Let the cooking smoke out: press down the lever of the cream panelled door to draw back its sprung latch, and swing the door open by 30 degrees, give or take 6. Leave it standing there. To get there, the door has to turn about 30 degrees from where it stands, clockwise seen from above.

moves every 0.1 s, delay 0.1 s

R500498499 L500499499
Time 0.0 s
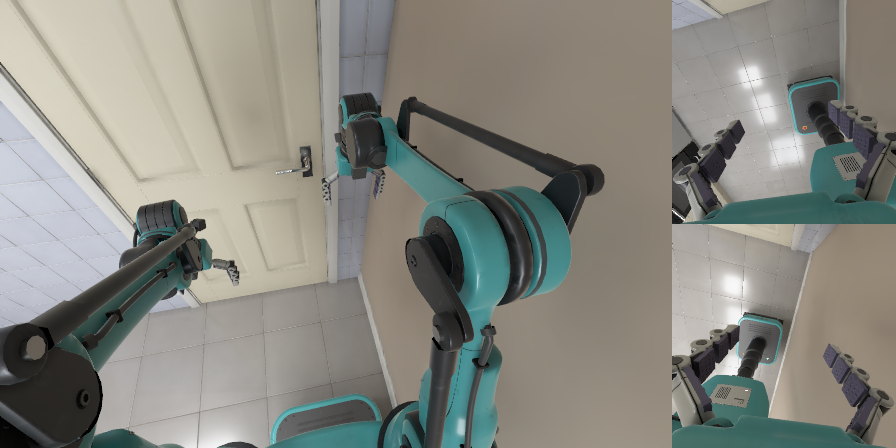C552 R510649387500600500598500519116e532556287 L422670335500600500598500519116e448551252

R500501499 L501501499
R500506499e499509502 L501506499e499508502
R500514499e500517502 L501514499e500516502
R501522499e500524502 L500522499e499524502
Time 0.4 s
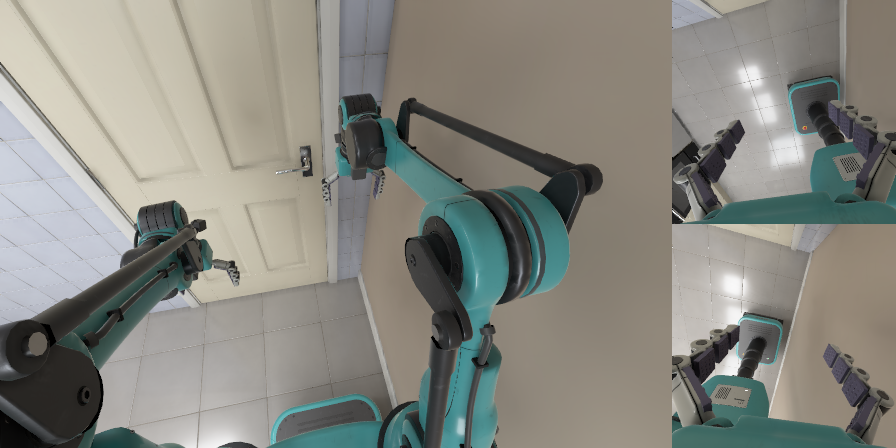C552 R510649387500600500598500519116e532556287 L423670335500600500598500519116e448551253

R501528499e499527503 L500528499e498527505
R501529498e499527503 L500529499e498527506
R500527499e499527503 L500527499e499526504
R500524499e499526502 L500524499e499525503
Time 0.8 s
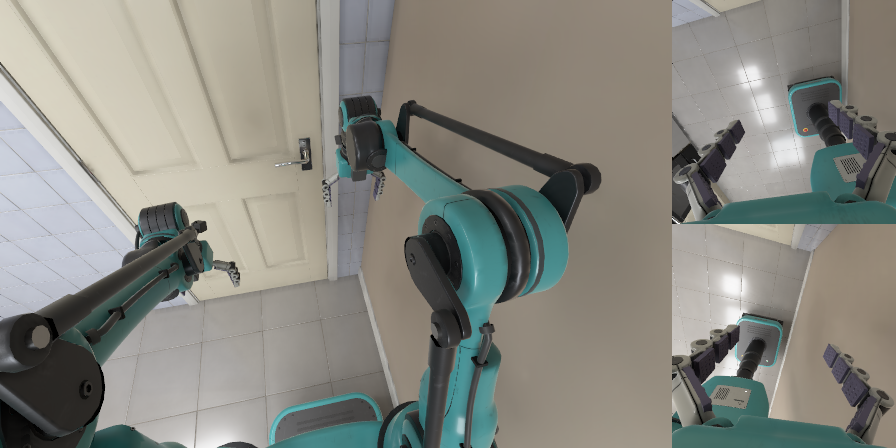C552 R510651387500600500598500519116e532557287 L422672335500600500598500519116e447551253

R500523499e499526502 L501522499e500525502
R500522498e500526502 L501522499e500525501
R500522499e500526501 L501522499e500526501
R500522499e500526502 L500523499e500526501
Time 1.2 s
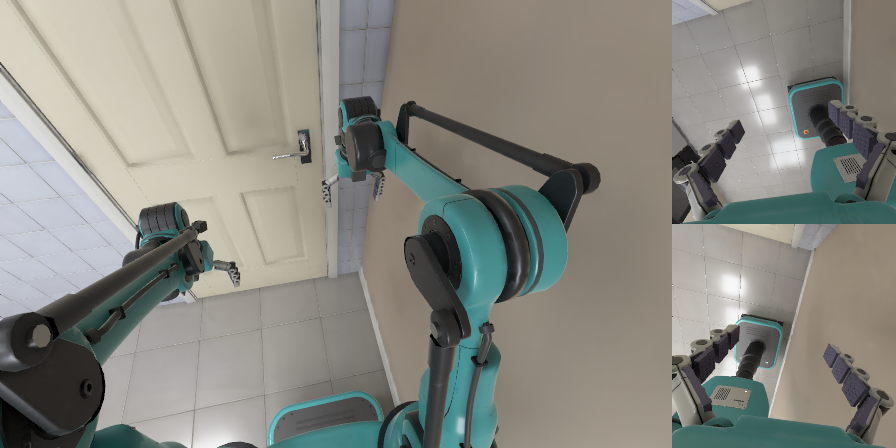C552 R510651387500600500598500519116e532557288 L423671335500600500598500519116e447551253

R501523499e500526502 L500523499e499526502
R501521499e500526501 L500521499e500525500
R501515499e500523500 L500515499e501522497
hold
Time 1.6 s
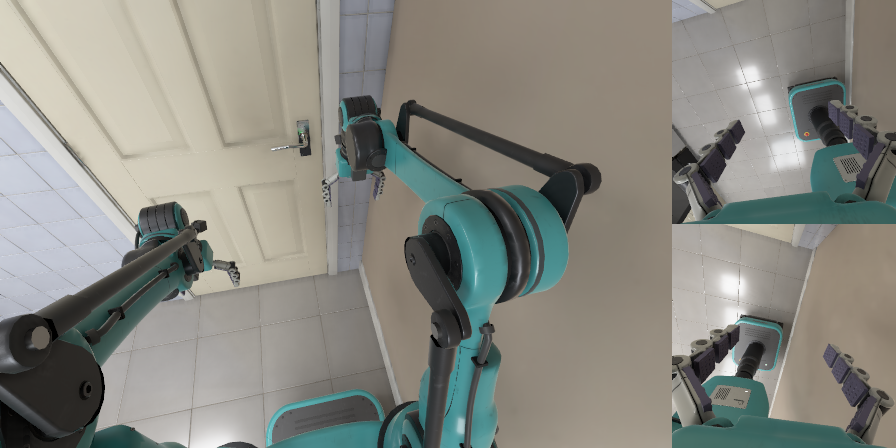C552 R510650387500600500598500519116e532556287 L422671335500600500598500519116e447551253

hold
hold
hold
hold
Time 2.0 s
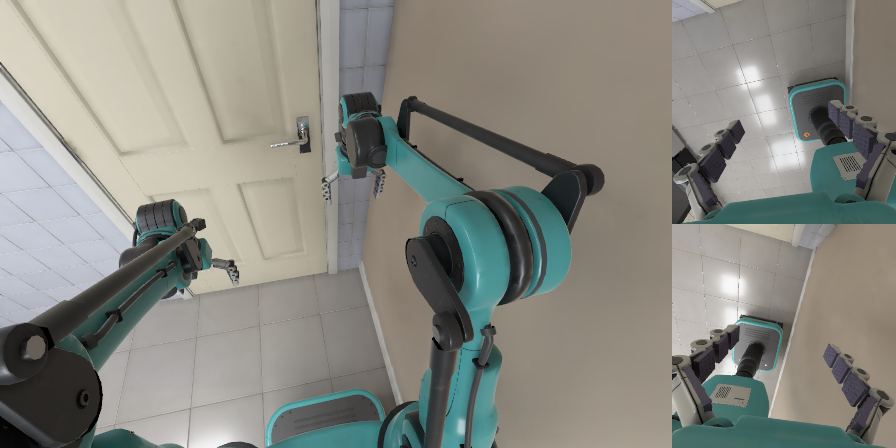C552 R510649387500600500598500519116e532556287 L422670335500600500598500519116e448551252

hold
R503499494 L505496510503496501460
R508499488 L510493523506492501460
R514499479 L517490538510486501460
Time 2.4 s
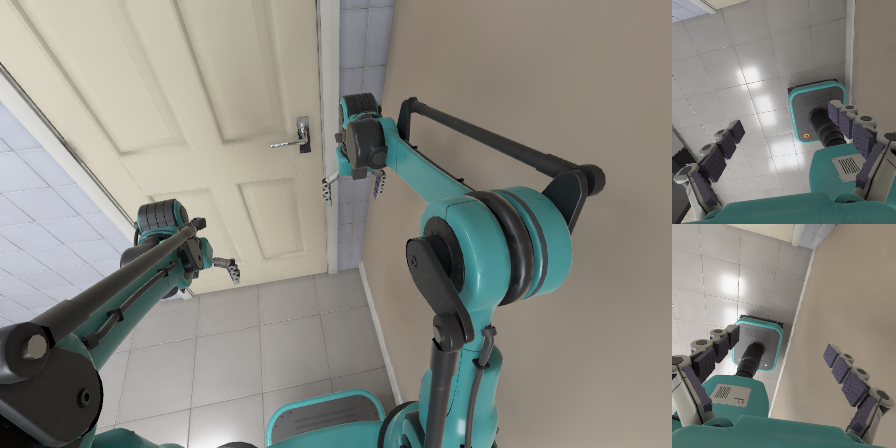C552 R511649385500600500598500519116e533556286 L424669338499600503597500523103e448551253

R519498472 L521488548513483501460
R521498468 L523487554514481500482
R522498467 L523486556515481500500
R518499473 L523486556516481499500
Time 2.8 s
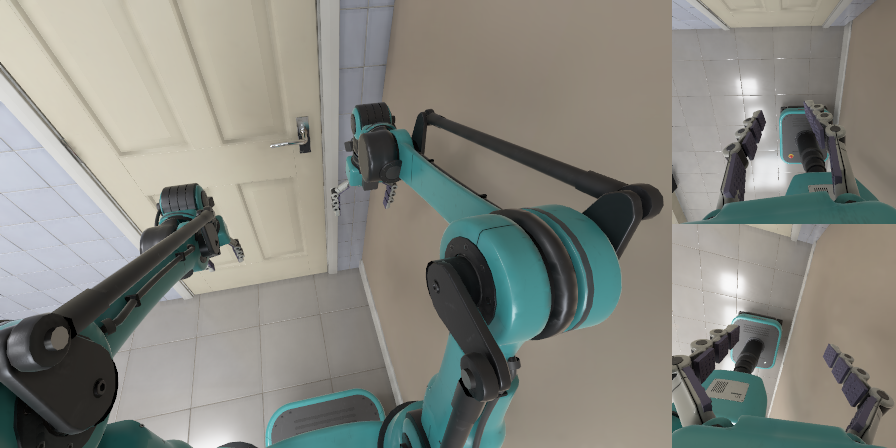C552 R518649376500600500598500519116e536552276 L431665356496598517590496543061e449552256

R514499480 L523486557516481498500
R508499488 L522487557516481497500
L522487557516481496500
L521488556517482496500
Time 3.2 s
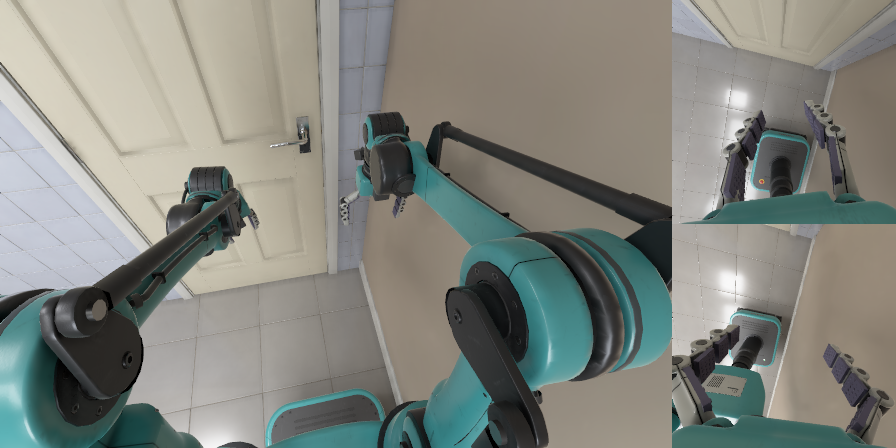C552 R521649370500600500598500519116e537551271 L439661376493594533578484561061e450553263

L521487555517482495500
L520488554517483494500
L520489554517483493500
L518490553517484493500
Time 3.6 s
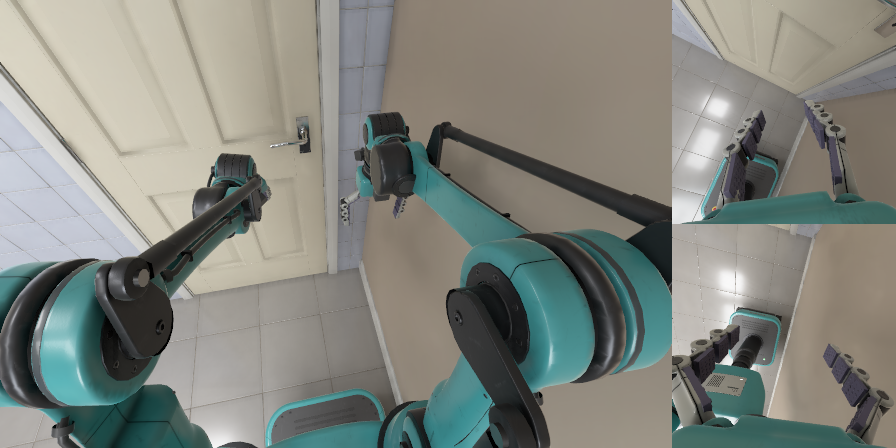C552 R521649370500600500598500519116e537551271 L446657396490587549561467572061e452556271

L517490552517484492500
L516491550517484491500
L515492548518485490500
L513494546518485490500
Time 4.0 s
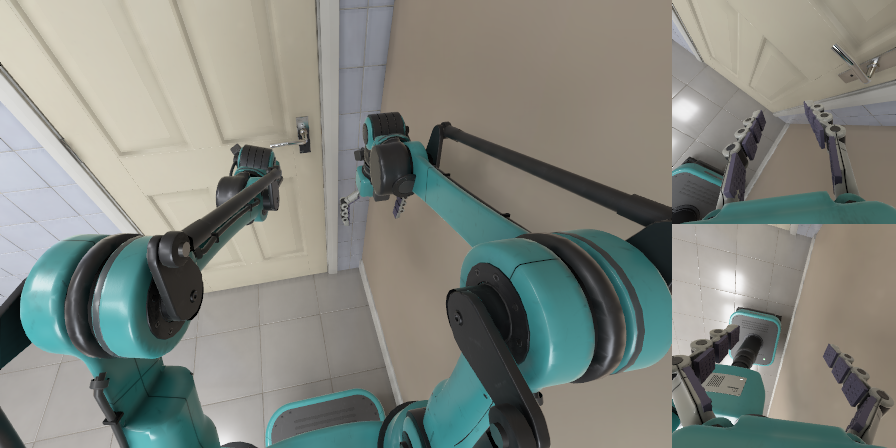C552 R521649370500600500598500519116e537551271 L452655414487577563543447573061e455561279

L511495544518486490500
L509496543517486489500
L508497541518487488500
L507499538518488488500
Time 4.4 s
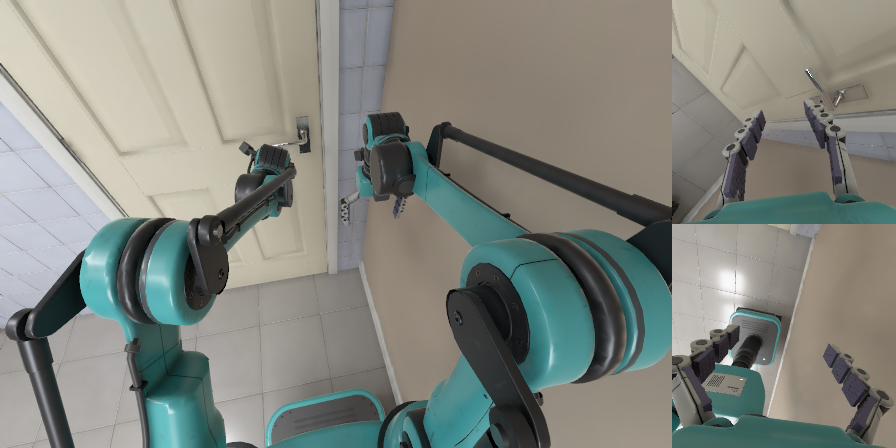C552 R521649370500600500598500519116e537551271 L456654429485564575522428566061e457566288

L505500535518489488500
L502502532518489487500
L500503529517490487500
L499503523515492488500
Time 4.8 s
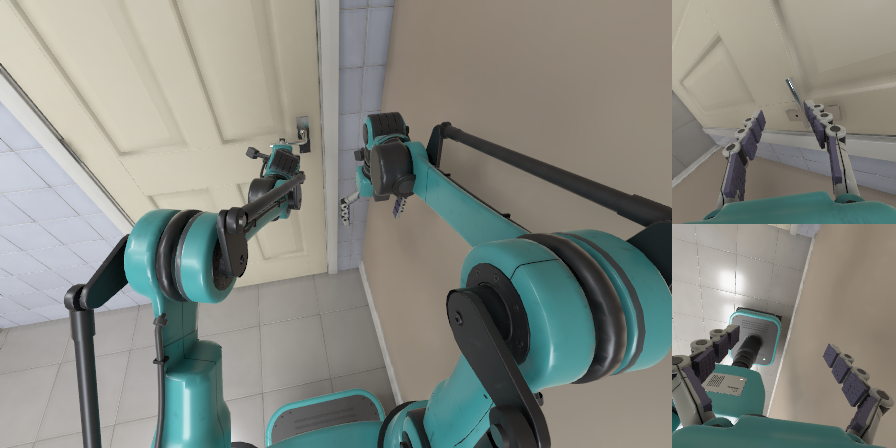C552 R521649370500600500598500519116e537551271 L457655441483550585502414551061e459574297

L498503516511494491500
L498501508507497495500
hold
hold
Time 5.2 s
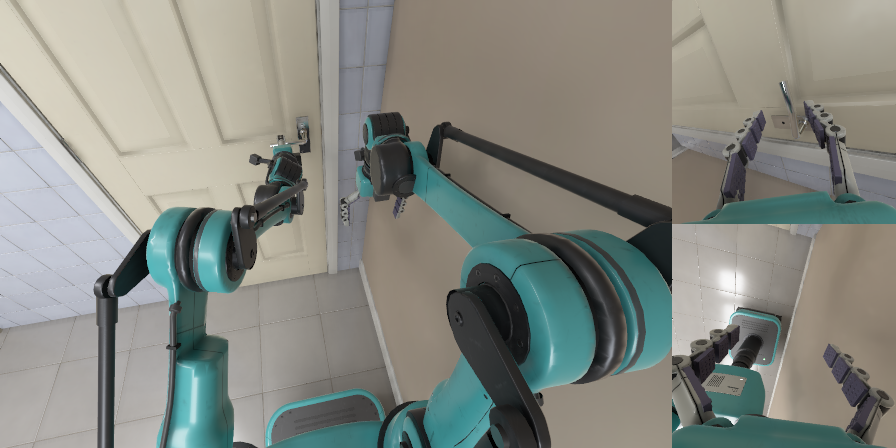C552 R521649370500600500598500519116e537551271 L457656446482542589492409542061e459577300

L500498499
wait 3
R499498498 L499497498
R499497498
L499497498
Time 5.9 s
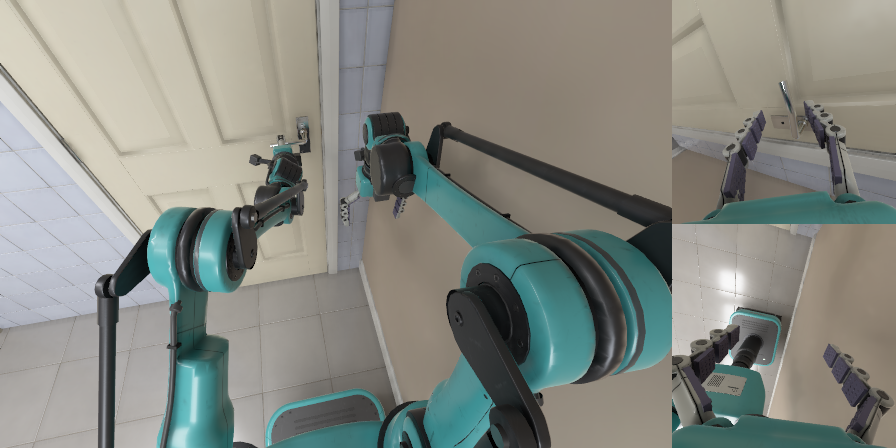C552 R521649370500600500598500519116e537551271 L457656446482542589492409542061e459577300

hold
hold
L496502509
L493506519500500500488
L490510528
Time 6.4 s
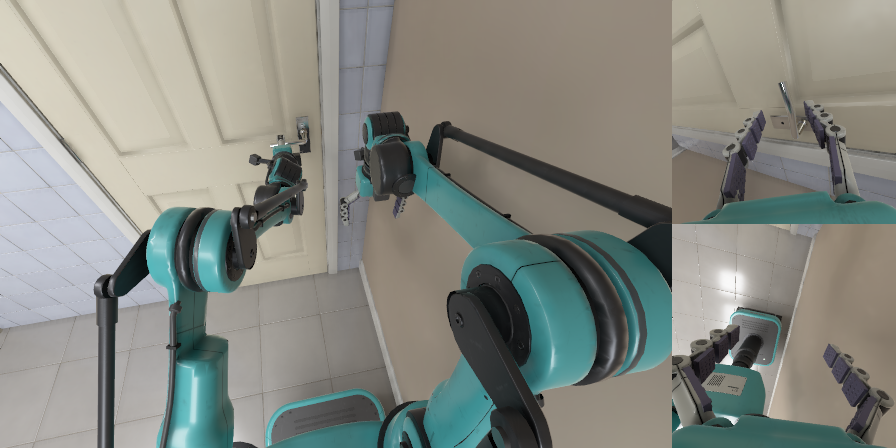C552 R521649370500600500598500519116e537551271 L456656448482542589492409542061e459579302

L490511531500500499476
L491509528
R500498498 L493507522
L496503512
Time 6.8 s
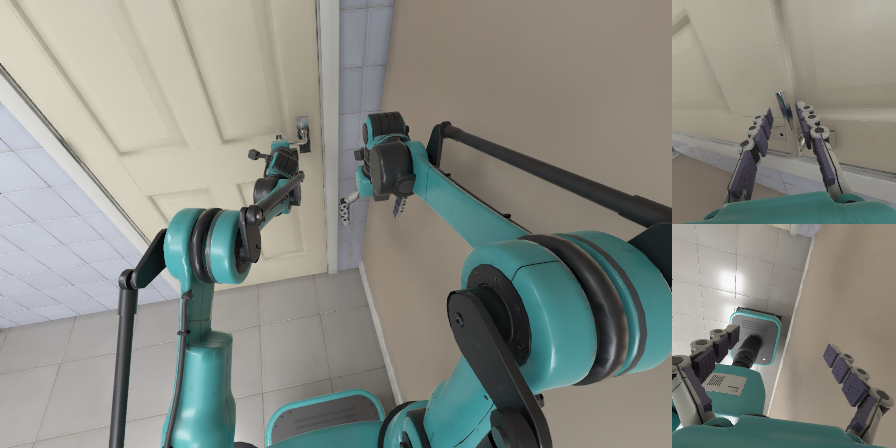C552 R521649370500600500598500519116e537551270 L453661458482543589492410542037e458588308

L498500505
hold
L499498499501500500464
hold
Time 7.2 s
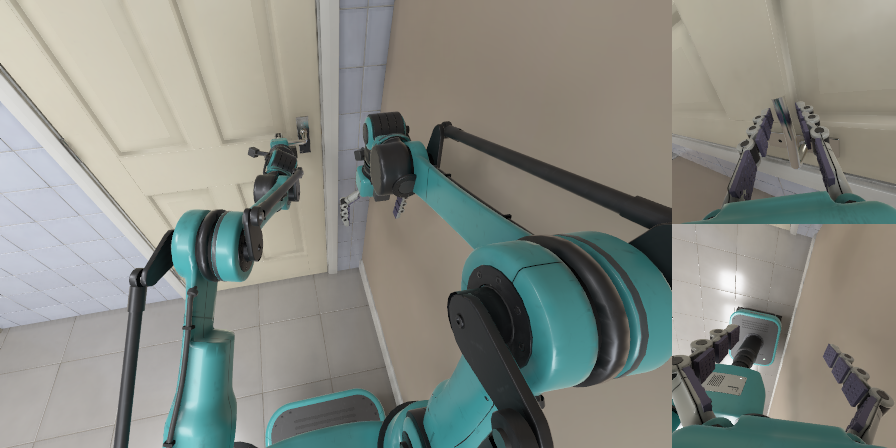C552 R521649370500600500598500519116e537551270 L453662461482543589492410542037e457589310

hold
hold
hold
hold
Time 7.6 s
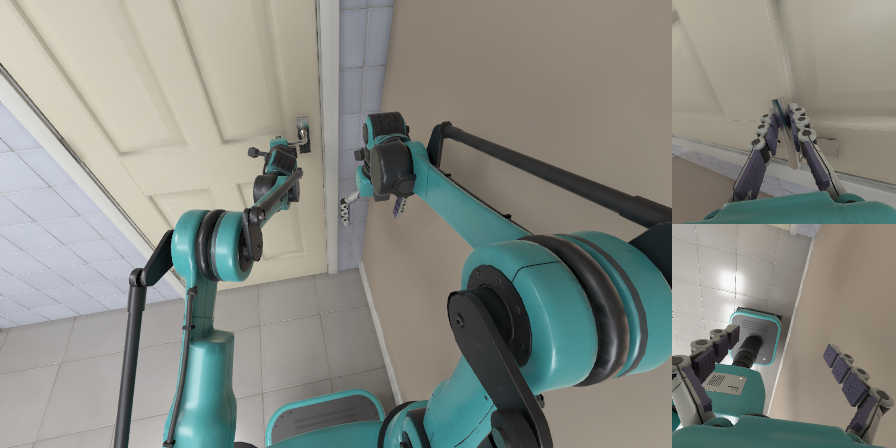C552 R521649370500600500598500519116e537551271 L452661461482542589491409541015e457589310

hold
hold
L500504499500500497500
L500507499502500492500
L501512500503501487500
